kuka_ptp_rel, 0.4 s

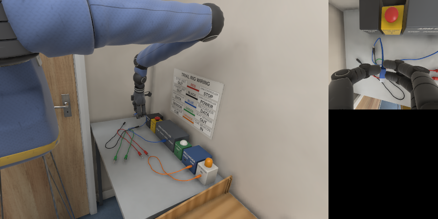R joints 99 6 -116 104 -53 -6 -72, 664 197 146, 12 20 -97, -18 -96 -22, 6, tips 0 -17 158, 15 8 160, -15 15 159. Torso joints 829. Base. Camera 103 -672 612, 62 69 -37, 76 -64 9

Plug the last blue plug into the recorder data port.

PTP_REL {A1 -1.20, A2 8.42, A3 6.90, A4 10.08, A5 -1.18, A6 -9.35, A7 36.38}
GRIP(0.0)
SET_torso({t1 1.7})
